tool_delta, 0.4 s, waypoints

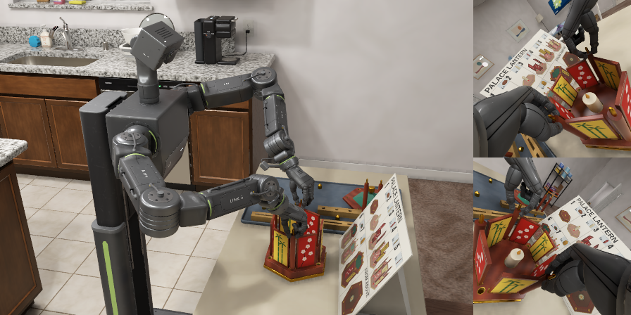R 146 818 1210, 1 100 1, 96 -1 29, 8, tips 13 28 105, 18 50 105, 3 47 106, -8 34 56, -18 33 50. L 187 819 1378, 5 100 -6, -72 7 69, 8, tips 13 -28 104, 19 -50 106, 3 -47 105, -8 -34 56, -18 -33 50. Base. Camera 979, -1 43 90, 100 2 0

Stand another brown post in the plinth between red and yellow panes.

R500501498500500500499t500500499m500500500r500500500l500500501 L500499498500500500499t500501500m500501501l500500500 B500500500
